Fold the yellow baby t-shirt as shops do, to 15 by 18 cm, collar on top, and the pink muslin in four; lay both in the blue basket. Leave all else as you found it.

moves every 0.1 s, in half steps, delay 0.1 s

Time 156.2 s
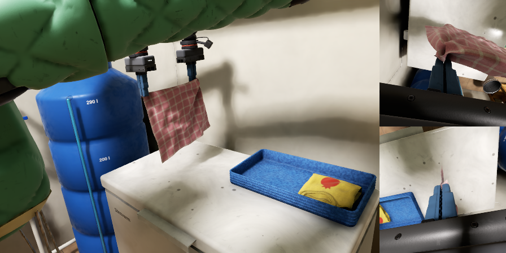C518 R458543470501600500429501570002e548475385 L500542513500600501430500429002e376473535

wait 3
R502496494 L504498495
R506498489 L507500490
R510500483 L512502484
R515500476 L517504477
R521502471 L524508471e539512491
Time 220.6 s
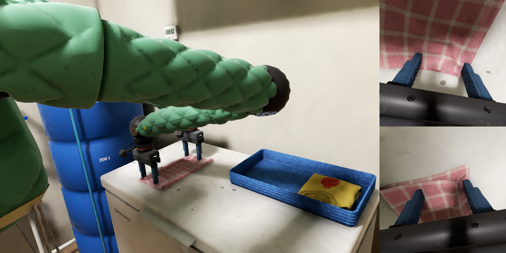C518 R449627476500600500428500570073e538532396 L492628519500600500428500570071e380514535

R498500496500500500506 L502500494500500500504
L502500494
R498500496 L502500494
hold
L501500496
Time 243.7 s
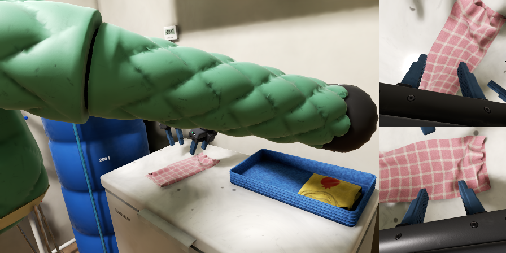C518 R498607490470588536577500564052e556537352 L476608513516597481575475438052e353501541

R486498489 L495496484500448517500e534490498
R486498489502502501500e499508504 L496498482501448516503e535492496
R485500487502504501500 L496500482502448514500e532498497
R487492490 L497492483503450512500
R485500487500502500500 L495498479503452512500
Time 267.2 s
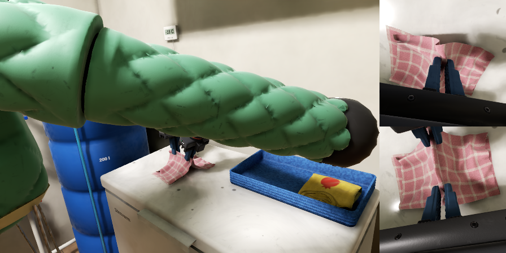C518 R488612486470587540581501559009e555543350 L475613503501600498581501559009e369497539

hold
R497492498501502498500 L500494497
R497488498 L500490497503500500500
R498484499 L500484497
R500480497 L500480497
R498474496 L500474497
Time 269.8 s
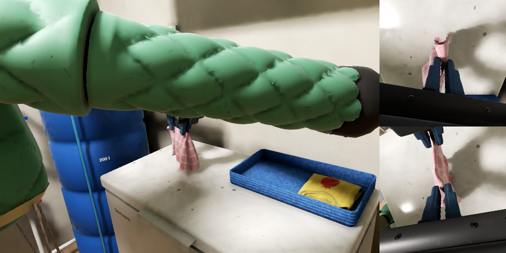C518 R487585486474587543585500552009e559530350 L476587504501600498585500552009e362484539

hold
hold
hold
hold
hold
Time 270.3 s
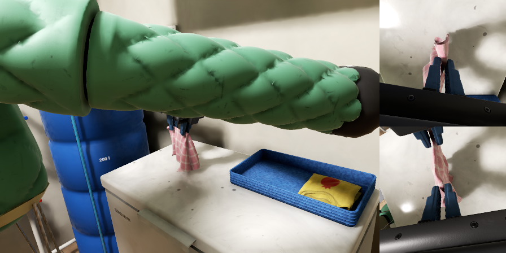C518 R487585486474587543585500552009e559530350 L476587504501600498585500552009e362484539

hold
hold
hold
hold
R500496497498500499500 L497498498
R500496497497498498500 L497498498498498499500
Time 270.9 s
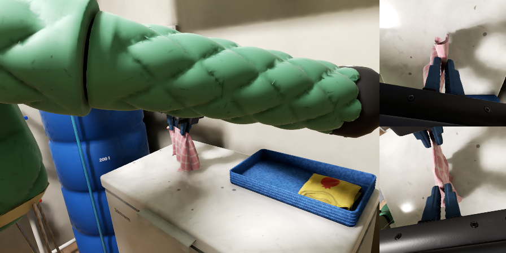C518 R487585486474587542585500552009e559530350 L476587504501600498585500552009e362484539

R498494499494498495500 L498500499492498497500
R498492499490500493500 L498502499489500494500
R497488500488500493500 L497502500489500492500
R496486499486500492500 L498502499487500490500
R496486499484500491500 L498504499484500491500
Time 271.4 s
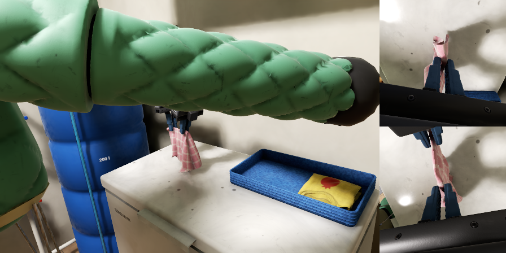C518 R487584486478591535585500553009e558527355 L475588504506599490585500553009e358487540

R497488500483500490500 L500506497483500490500
R497486500483500490500 L500504497483500490500
R497486500483500490500 L498504496484500491500
R497486500484500488500 L499502494486500489500
R498486499486500489500 L501504496486500489500
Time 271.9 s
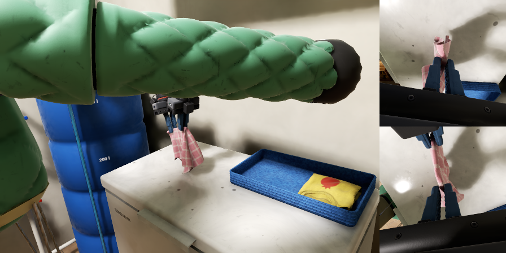C518 R486581487488597520585500552009e557520366 L475590504515596475585500553009e350494541

R497486500484500491500 L501504496484500491500
R497488500484500491500 L500504493484500491500
R496488502486500492500 L501502496486500492500
R497488500488500493500 L501502496488500493500
R498492499492500494500 L501500496492500494500
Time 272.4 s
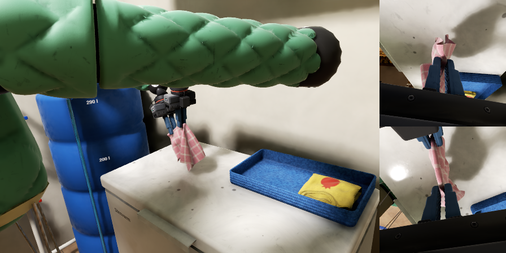C518 R485579488496600506585500552009e553514376 L476591504523589462585500552009e344501541

R500494497495500496500
L499498494498500499500
R501496496
hold
hold
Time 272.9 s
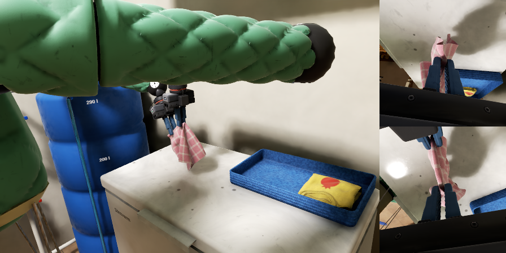C518 R485578488498600503585500552009e552512379 L476592503525588459585500552009e342503541

hold
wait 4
R499496494
R498494493500502500500 L501496496
R497494490 L500496493
R496494489500502500500 L497496490500502500500
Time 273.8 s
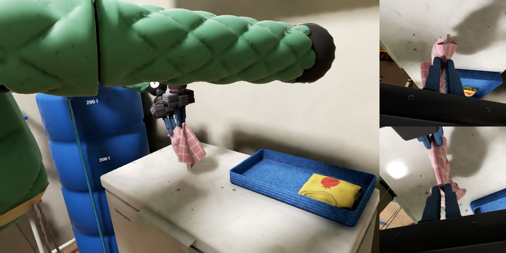C518 R485578488498600503585500552009e552512379 L476592503525588459585500552009e342503541

R495494486 L497496488500504500500
R495492484500504500500 L496494485500504500500
R493492480500506500500 L496492482500504500500
R492490477500506500500 L494492481500504500500e513502500
R492490474500504500500 L494492478500506500500e517498500
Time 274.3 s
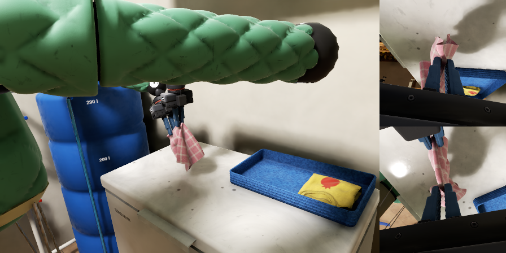C518 R483577485498600503587500549009e553512377 L475591500524587458587500550009e342503541

R490490473498506499500 L495492474500506500500e517500500
R490490470498508499500 L494494471500506500500e516512499
R488486469500508500500 L493490470500508500500e516508499
R487490463500508500500 L492492467500508500500
R489490462500508500500 L495492464500508500500
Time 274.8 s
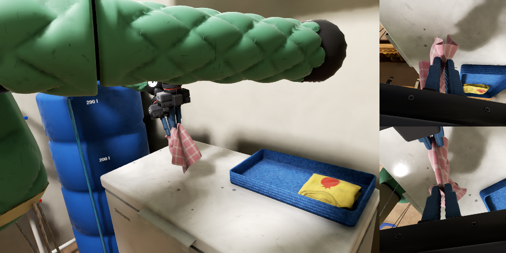C518 R481575478499600503590500544009e555511374 L473589494522587456590500544009e343502541

R489488457500508500500 L493492460500510500500
R490488456497510500500 L494492458500510500500
R489490454497510500500e507496483 L495492456500510500500
R488492452498510499500 L494494454500512500500
R490492450498510499500 L496494452500512500500
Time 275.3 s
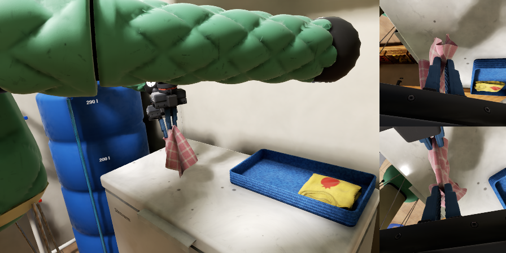C518 R478573467499600502594500535009e557510368 L472588483518587454593500536009e346502541

R490494450500510500500 L497496450500510500500
R491496448499512502500 L498498449500510500500
R490496446499512502500 L498500449500512500500
R493496445498512499500 L499498447498512499500e541508495
R493496445498512499500 L500498446498512499500
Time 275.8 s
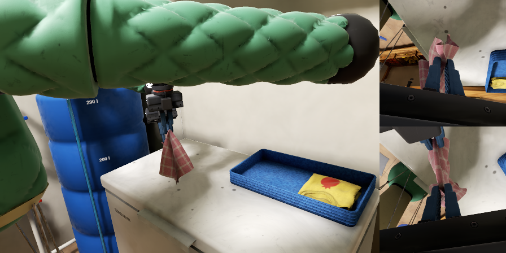C518 R475573454500600502597500525009e560511360 L471587470513587452597500526009e351503541

R495496446497512500500 L502498447500512500500
R496496445497512500500 L503500445499512502500
R499496444500510500500 L505498446499510502497
R500496446500508500500 L506498448500508500500
R502496450497508500500 L510498450500508500500
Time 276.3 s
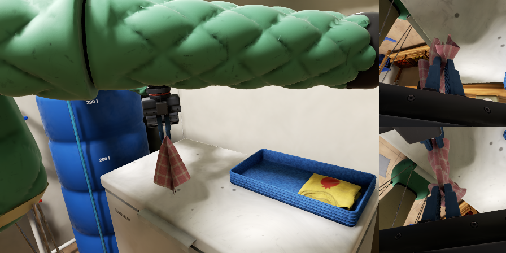C518 R475572439500600501599500514009e563511350 L472587456507586449599500515008e361504540

R506498452497506500500 L510500453500506500500
R510498453500504500500e507494453 L513500455500504500500
R513500455 L517502457
R519508457 L518510459
R521518458 L521520461e550514487
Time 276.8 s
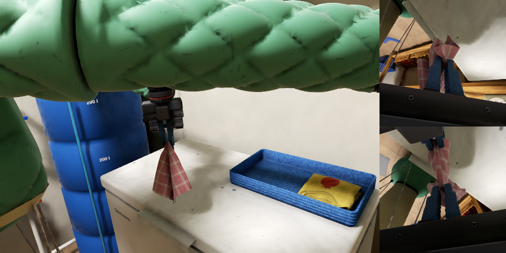C518 R477573427500600501600500509009e565510337 L476588443505586449600500510008e372505538

R522522467 L524524468
R525524476 L525526476
R530524490 L529526491
R533524499 L535526503
R538526506 L540528510
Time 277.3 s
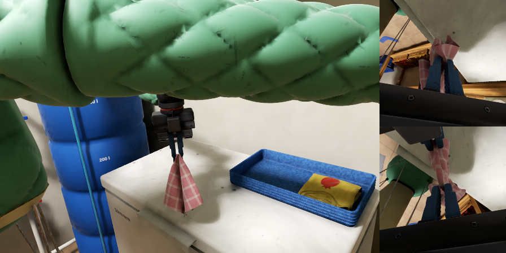C518 R485579419500600501600500509009e566513324 L483595436504586449600501510008e383509534

R542526511 L542528511
R541524508 L540526510
R539522504 L538524506
R539522501500498500500e499500484 L538522503501498498500
R539522501501496498500 L538522503503496500500
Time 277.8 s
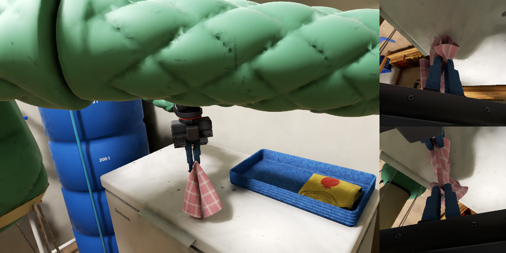C518 R497587422500600500600500509009e565515318 L495603438504586449600501510008e392515531

R539522501503496500500 L538522503503496500500
R540522500503496500500 L538522503504496498500
R541522498503494500500 L538520503504494498500
R544522498504492501500 L538518503504492501500
R544520498504492501500 L538516503506490499500
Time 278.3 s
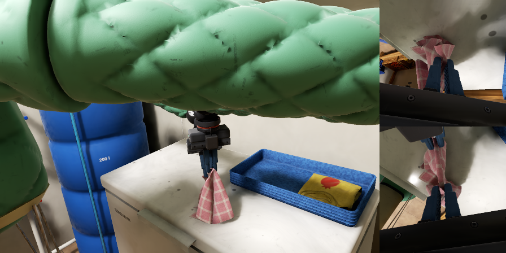C518 R509595422500600502599500514009e565516311 L507609439507587451599500514008e400518527

R547520497506490499500 L538516503507488500500
R545520496507486500500 L536514502507488500500
R549520494509484502500 L536512499509484502500
R550520492512480501500e495496466 L534508498513478502500
R552520491515474503500 L532504497515474503500
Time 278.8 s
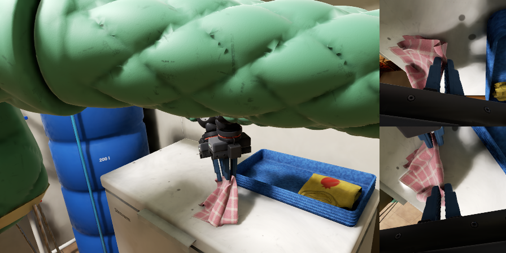C518 R522602421498600508597500525009e564516301 L518614439511590457597501525008e410518522

R550520492516472505500 L529500494515472503500
R549518494514472505500 L525500493516472505500e551474471
R542514497514474505500 L522496494514474505500e549472471
R537510497512476507500 L516496495511476506500e543482472
R530508500511478506500 L515494496511480506500e537492473
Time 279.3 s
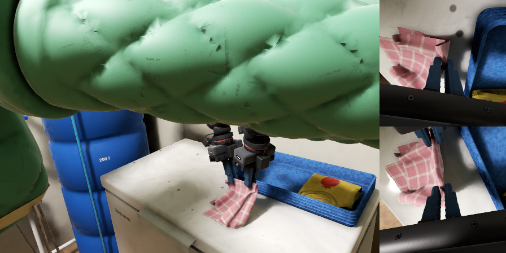C518 R536608419489597520588500548009e562516290 L526615438515595473587500548008e421510516

R527508500509480504500 L514496495511482506500e539494471
R523508499508484503500 L511494496508482506500
R520506500506486505500 L508494493506484505500
R516502499506486505500 L506494495506486505500
R512502501505488504500 L505494494506488505500e523512479
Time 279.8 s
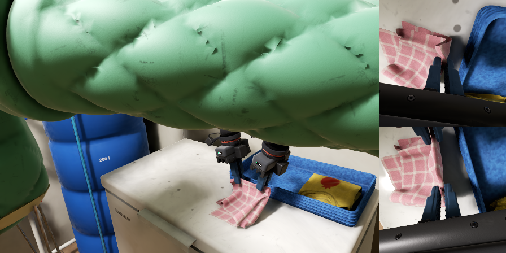C518 R544611419480595525578500563009e561516287 L531615437514598483577500563008e429505511

R509502502503490502500 L503494485e496576492
R506500502503492502500 L503494490503494502500e468644499
R504500501503494502500 L498498506503492502500e457652498
R502498501503494502500 L497498510503492502500e474608488
R502498501502496501500 L500496503e491560486
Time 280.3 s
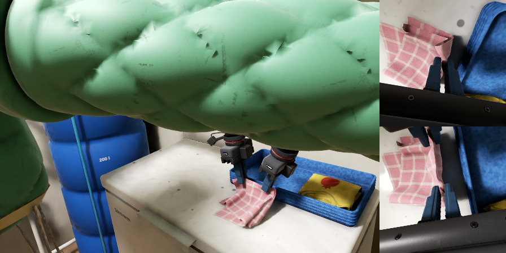C518 R547612420475593526572500569009e560517286 L532614435511599488572500569008e424526510

R501498498 L500496497503496500500e502540484
R501498498500498500500 Le501528488
L498498499500500500500
R497496500
hold
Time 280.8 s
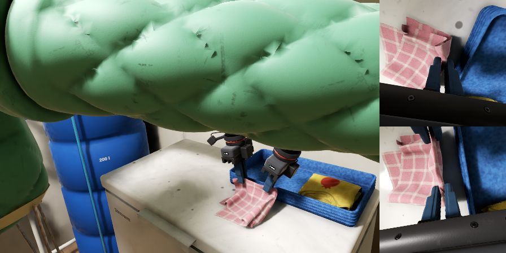C518 R548612420473593527570500571009e560517286 L533614435511599490570500572008e422535509

hold
L496496499
hold
R496496499 L494496501
L494496501
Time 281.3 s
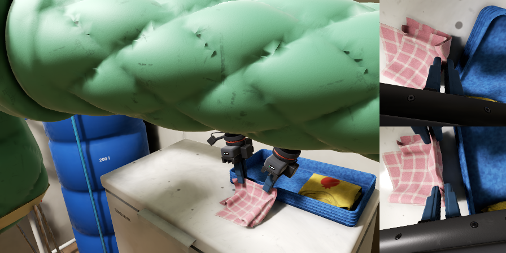C518 R548612420473593526570500571009e560517286 L533614435511599489570500571008e422535509

R497496500
hold
R497496500
hold
R496496499
R496494499498502499500 L496496499498502499500
R491490498498504499500 L493494500497504498500
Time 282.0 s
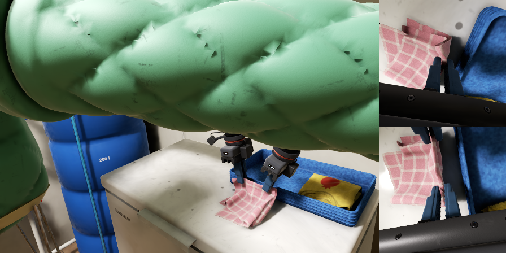C518 R547612420473593526570500571009e560517286 L532614436511599489570500571008e422535509

R487486498497506498500 L490492500496506495500
R484482498495508496500 L488492499495508494500
R480480497495510496500 L486490499492510491500
R475476497494512495500 L484488498489512492500
R471470496493514492500 L483486500489514492500
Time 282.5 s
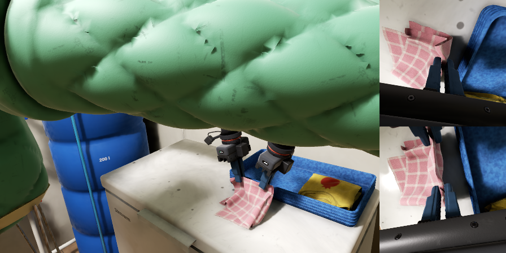C518 R545609419477594525575500567009e561516286 L530612435515598484575500567008e417537512

R468466499492518491500 L480484497487516490500
R464464498490520493500 L477482498486518489500
R458462499489520494500 L473480500484520488500
R456458500489520494500e509486532 L471478499483522490500
R453456503489520494500 L470478500483522490500
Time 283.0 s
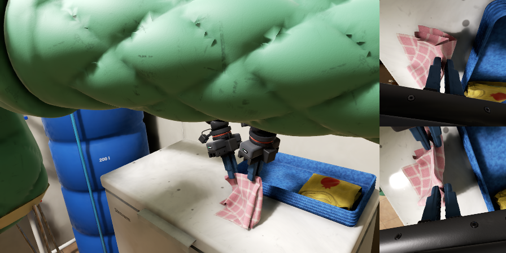C518 R536600419487597520585500553009e561513287 L525608435520593469584500554008e406540517

R453456503489522494500 L467476501482522491500
R452454504488522496500 L467474498480522493500
R451450506490522497500 L468470499480522493500
R448450509490520497500 L467470501480522493500
R450452510490520497500 L466472499482520494500
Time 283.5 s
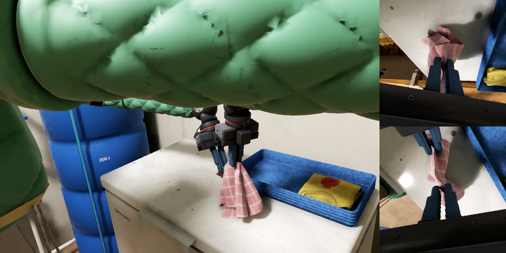C518 R523588420495599512594500534009e564509295 L517602435519584449594500535008e395544521

R450456513492518497500 L464472501485518497500
R449460515494516498500e510486554 L465474504487516498500
R448468516494512501500e508488556 L464478505490514497500
R450474518496510499500e506500556 L460484507491512498500
R446480520496508499500e504506562 L456486512493508500500
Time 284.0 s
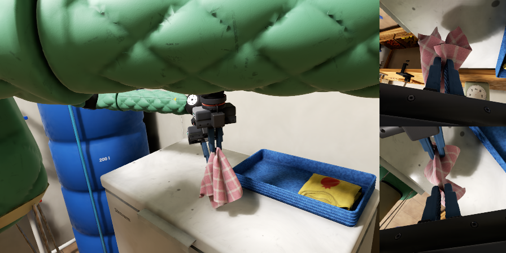C518 R510578423498600506598500518009e566506308 L508595435512576436598500519008e386547523

R443484523497506500500e502504564 L451488516496506499500
R441486526500506500500 L446488522496506499500
R440488528500506500500 L442490524496506499500
R440488530 L441492529496504499500
R442490532498502499500 L440492530497504500500
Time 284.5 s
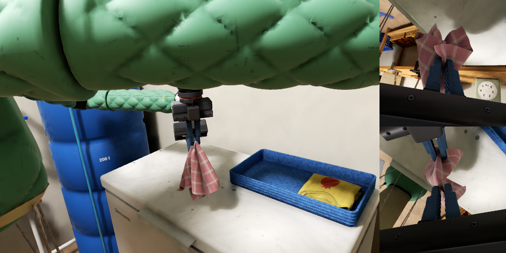C518 R495574430499600504599500512009e566507325 L495593441509572431599500512008e373547527

R441492533498502499500 L439494535
R445492534500502500500e491506573 L444496536498502499500
R447494535e489504572 L447496535
R448496536 L449498535
R448498536 L451502536
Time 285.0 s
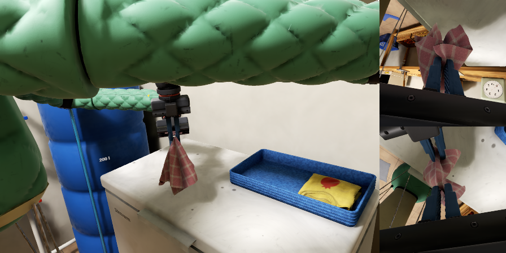C518 R480573439500600503600500510009e564508344 L479591450508570430599499510008e356545531

R449500535 L449502535
R453500533 L453502533
R456500532 L456502532
R463500530 L463502530
R468502523e486502542 L468504526
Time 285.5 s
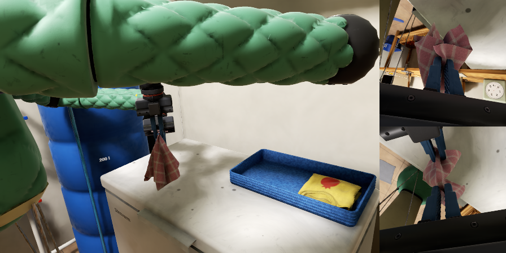C518 R467574450500600503600500510009e559511363 L466592460508570429599499510008e341542532

R472502521e487502538 L472504521
R477500518 L476502519
R479500515 L481502516
R484500511 L484502511
R490498507 L488502506
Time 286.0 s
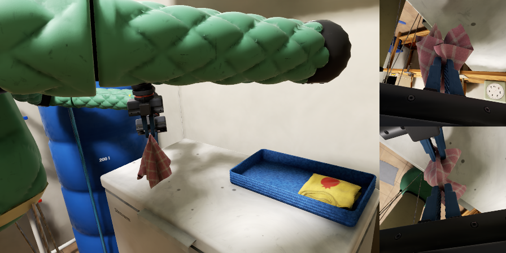C518 R459575456500600503600500510009e555512373 L459594466508570429599499510008e332540532

R495498504 L492500504
R497496500
R497496498
hold
hold
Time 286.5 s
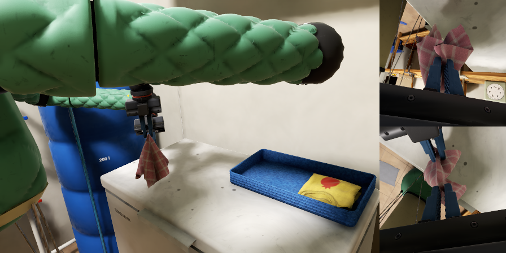C518 R458575458500600503600500510009e554512375 L457594468508570429599499510008e330540532

hold
hold
hold
hold
hold
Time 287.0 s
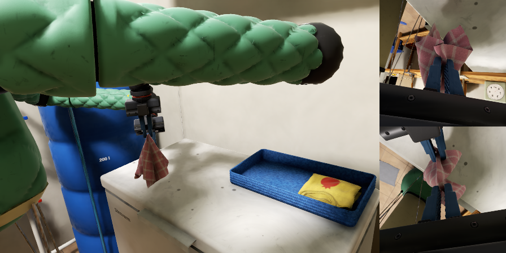C518 R458575458500600503600500510009e554512375 L457594468508570429599499510008e330540532

hold
hold
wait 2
R502498497 L501500498502502501500
R505500496500502500500 L504502498
R508504496 L510506497502500501500
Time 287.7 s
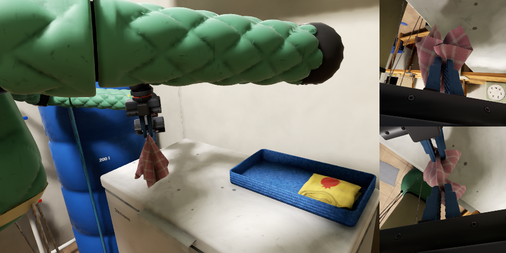C518 R458576458500600503600500510009e554512375 L457594468507571430600500509008e330540532

R511506496 L514510495
R516510495 L518512496
R522514497 L521516498
R527516497 L526520499
R531518495 L531522498
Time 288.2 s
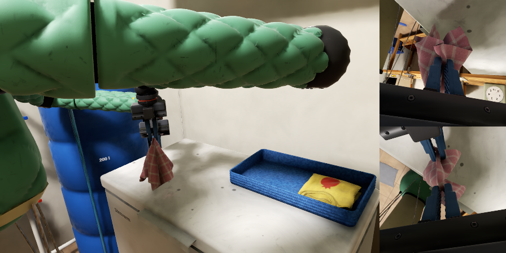C518 R463579458500600503600500509009e555514372 L462598468506571430600500509008e335542532

R534520495 L536520499e547512497
R538520496 L537520500
R540518497 L537518500
R538516496 L537518500503500500500
R541516495 L537516500504500501500
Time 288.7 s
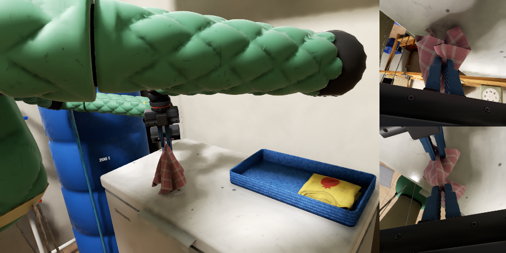C518 R473586458500600503600500509009e558516365 L472604469506571430600500509008e344545531

R541516495 L539514501504500501500
R542514497502500501500 L539514501507500500500
R542514497 L539512501
R542514497503500500500e506502475 L539510501506500499500
R542516497e506502475 L536510502507500500500
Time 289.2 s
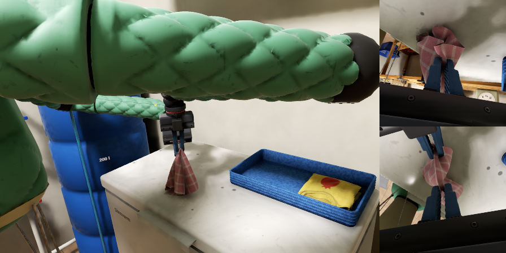C518 R484591458499600504600501509009e560518357 L482609470506574433600501509008e355547530

R541516498503500500500e504506478 L534508501507498500500
R540516497503498500500e504508478 L533508499507498500500
R541516498503498500500e504508478 L530506500507498500500
R541516498504496501500e503506480 L530504500507496500500
R540516500504496501500e503508480 L530504500507496500500
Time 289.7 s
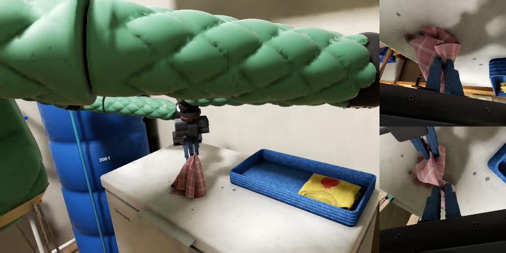C518 R496596458499600506599500510009e562518349 L492612471506578437599501510008e365547529

R541516498506496499500 L529504501508496499500
R537516500506494499500 L526502499508494499500
R536514499504494501500 L524502498507494500500
R530512500504496501500 L520502500507494500500
R524510501506496499500 L514500501506496502500
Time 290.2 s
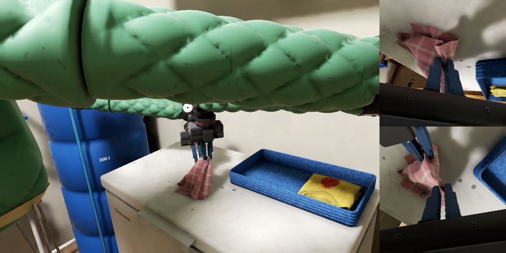C518 R507601458498599511599501515009e563519342 L500613471508582443599500515008e372546528

R518506499 L510498500504496501500
R514504498503498500500 L508496499504496501500
R507502500 L504496498
R504500501502498501500 L503496500
L500498500501500498500
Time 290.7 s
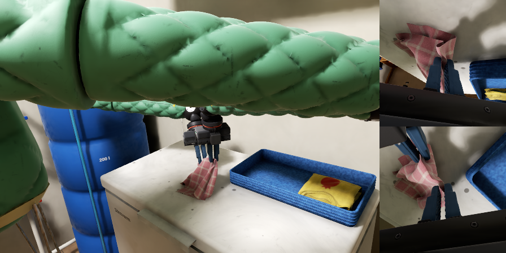C518 R512604458498599513598500518009e563520338 L502613471509584446598501518008e375545527

hold
hold
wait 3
L500498500
hold
hold
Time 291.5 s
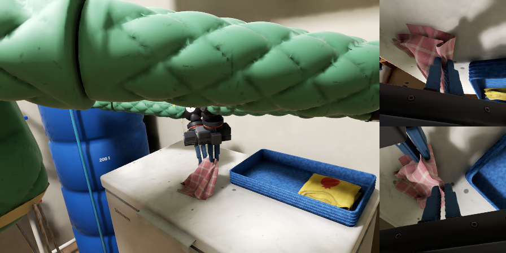C518 R512604458497599514598500518009e563521338 L503614471509584447598500518008e375545527

hold
R500498500
R503498500501500498500 L500498500500498500500
R504498498 L503498500
R507500498 L506496499
R513502500500498500500 L508496499503498500500
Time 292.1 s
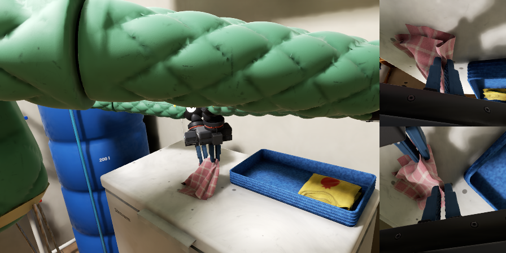C518 R513604458498599514598500518009e563520337 L504614471510584447598500519008e376545527

R516502502503496500500 L510496500
R519502501 L513496500503498500500
R523504499503498500500 L516496499503496500500
R527506500504496501500 L521496498504494501500
R530506500504494501500 L523498499504494501500
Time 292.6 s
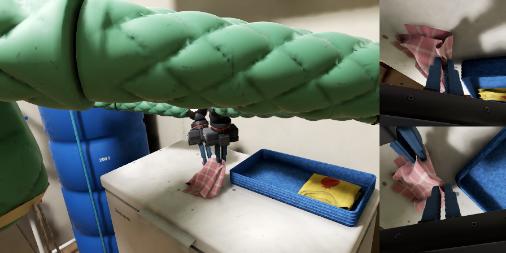C518 R519605459497599516598499521009e564521335 L508613472511585449598500521008e379545527

R534506501504494501500 L526496499504494501500
R536506502504494501500 L528496499504494501500
R539506501504494501500e500502493 L530496500504494501500
R540504500506494502500e500500493 L530496500504494501500
R537502500506494502500 L530496500504494501500
